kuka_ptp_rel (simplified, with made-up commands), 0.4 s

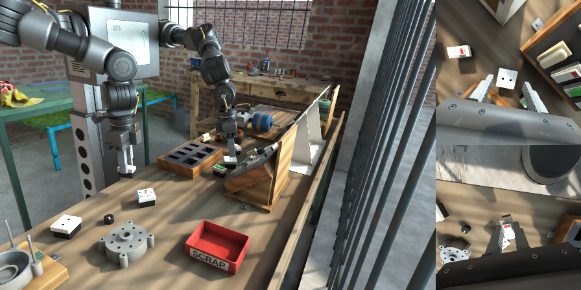R joints 101 50 -121 118 -66 -4 134, 442 -348 86, 1 1 -100, -36 93 0, 23. L joints 92 -20 -126 45 -66 17 12, 622 -26 69, 15 9 -98, 54 -84 0, 62. Torso joints 763. Base. Camera 978 -828 457, -42 82 -39, 88 48 6

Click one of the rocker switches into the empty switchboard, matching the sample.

R: PTP_REL {A1 2.73, A2 -6.80, A3 -0.67, A4 2.10, A5 0.97, A6 1.85, A7 -26.18}
R: GRIP(12.4)
L: PTP_REL {A1 0.25, A2 0.10, A3 0.23, A4 0.40, A5 -0.16, A6 -0.12, A7 0.17}
SET_torso({t1 -1.5})
